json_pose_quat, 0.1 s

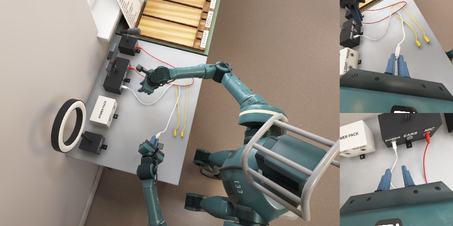R 592 -330 906, 50 0 -86, 0 -100 0, 30. L 454 -84 908, 4 -77 -63, -83 33 -46, 9. Base. Camera 381 148 1985, 3 -33 -94, -97 -24 5
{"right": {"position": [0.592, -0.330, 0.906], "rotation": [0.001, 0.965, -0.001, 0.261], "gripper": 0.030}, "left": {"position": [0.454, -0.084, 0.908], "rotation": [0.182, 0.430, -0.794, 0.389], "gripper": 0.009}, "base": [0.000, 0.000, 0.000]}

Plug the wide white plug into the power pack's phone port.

{"right": {"position": [0.580, -0.306, 0.920], "rotation": [-0.025, 0.968, 0.015, 0.248]}, "left": {"position": [0.469, -0.087, 0.919], "rotation": [0.176, 0.363, -0.806, 0.434], "gripper": 0.000}}
